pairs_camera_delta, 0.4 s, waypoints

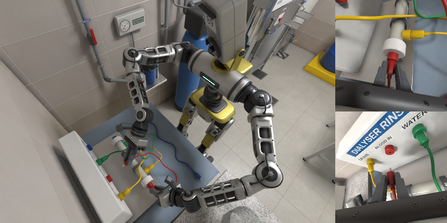R -171 212 731, -36 93 8, -60 -30 74, 19. L -62 359 778, -72 11 68, 66 -20 73, 19. Base. Camera 911, 4 -57 -82

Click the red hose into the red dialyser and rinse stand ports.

R: position x=-5 y=+1 z=+2 rotation rx=+0.0 ry=+0.3 rz=-0.2 grip=-19 | L: position x=-20 y=-11 z=+13 rotation rx=+0.8 ry=-0.4 rz=+1.3 grip=-19 | base forward=+0 left=+0 turn_left=-0.1
